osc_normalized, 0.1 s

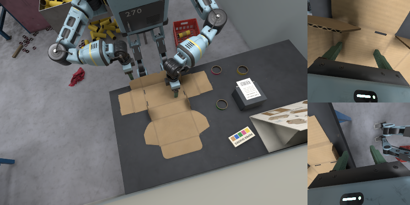R 347 -171 855, 0 0 -100, -100 1 0, 66. L 512 52 815, 0 0 -100, 100 0 0, 96. Base. Camera 985 -79 1692, -43 -1 -90, 25 96 -12

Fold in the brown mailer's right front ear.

[0.000, 0.000, 0.000, 0.000, 0.000, 0.000, -0.19, 0.000, 0.000, 0.000, 0.000, 0.000, 0.000, -0.76, 0.000, 0.000, 0.000]
